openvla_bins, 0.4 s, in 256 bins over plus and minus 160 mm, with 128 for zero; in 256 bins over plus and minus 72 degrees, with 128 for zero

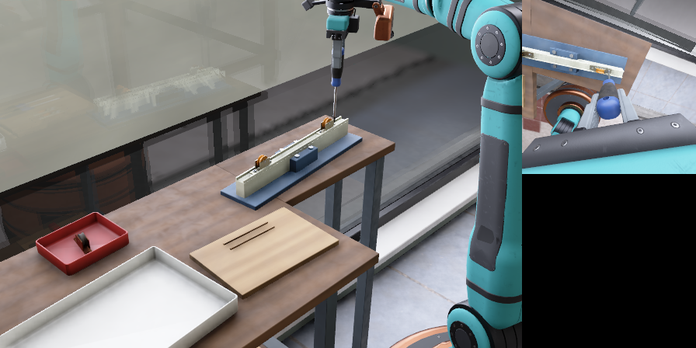R 193 -283 1643, 2 87 50, 26 -48 84, 31. Camera 817, -1 -86 -50

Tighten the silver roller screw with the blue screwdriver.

127 127 131 127 54 85 50
